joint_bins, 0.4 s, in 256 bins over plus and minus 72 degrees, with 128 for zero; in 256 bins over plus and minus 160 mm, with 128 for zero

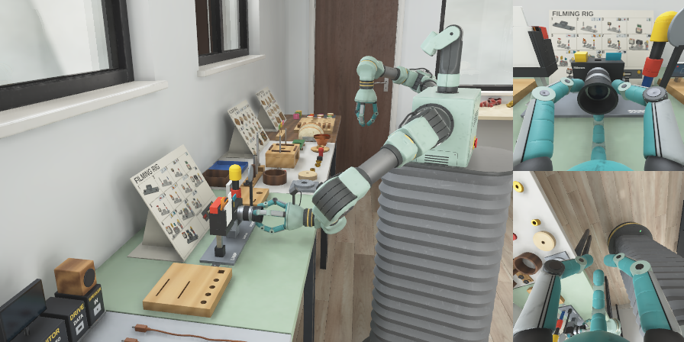R joints 109 69 -88 117 -123 130 34, 390 -361 279, 0 0 -100, -86 52 0, 19, tips 0 -18 146, 15 9 147, -15 9 146. L joints 52 58 -106 116 -9 -110 -84, 520 362 94, 96 28 0, 24 -83 50, 47, tips 0 30 146, 28 -16 146, -28 -16 146. Torso joints 428. Base. Camera -152 1538 670, 48 -83 -30, -87 -49 -2

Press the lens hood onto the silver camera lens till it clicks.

128 128 128 128 128 128 128 36 128 128 128 128 128 128 128 128 128 129 128 128 127 128 129 128 58 128 128 128 128 128 128 128 128 128 128 128 128 128
